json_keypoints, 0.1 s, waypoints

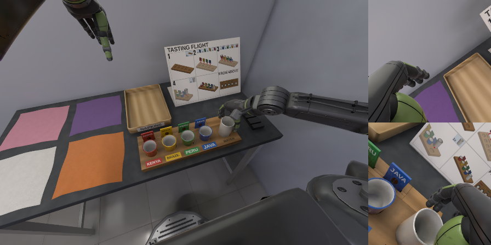R 401 -318 99, 0 -1 -100, 99 13 0, 71, tips 15 4 125, 24 90 125, 6 90 126, -10 41 66, -22 39 60. L 588 51 372, 0 0 -100, -100 0 0, 96, tips 15 12 123, 21 -106 124, 4 -106 125, -13 -107 122, -28 -104 102. Base. Head -18 50. Camera 96 -26 551, 61 -20 -77, -31 -95 0
{"right": {"points": [400.7, -317.2, 218.9, 355.7, -324.3, 98.8, 446.1, -312.1, 98.9], "thumb": [14.6, 3.7, 124.6], "index": [23.6, 89.9, 125.3], "middle": [6.1, 90.0, 125.8], "ring": [-9.5, 40.6, 65.6], "little": [-21.6, 39.2, 59.8]}, "left": {"points": [588.1, 51.0, 491.8, 530.0, 51.1, 371.9, 646.0, 51.2, 371.7], "thumb": [15.1, 12.0, 123.1], "index": [21.1, -105.6, 124.2], "middle": [4.0, -106.2, 125.3], "ring": [-12.5, -106.9, 121.5], "little": [-28.1, -104.4, 102.2]}, "base": [0.0, 0.0, 0.000], "head": [-0.314, 0.871]}

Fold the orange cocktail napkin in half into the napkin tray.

{"right": {"points": [400.9, -317.8, 243.0, 343.7, -325.5, 123.0, 457.8, -310.0, 122.9], "thumb": [15.6, -12.3, 123.6], "index": [23.6, 103.9, 125.3], "middle": [6.1, 106.0, 125.8], "ring": [-9.5, 40.6, 65.2], "little": [-21.5, 39.2, 59.4]}, "left": {"points": [588.0, 51.7, 491.6, 530.0, 51.7, 371.6, 646.0, 51.8, 371.6]}, "base": [-0.2, -0.3, -0.001], "head": [-0.318, 0.872]}
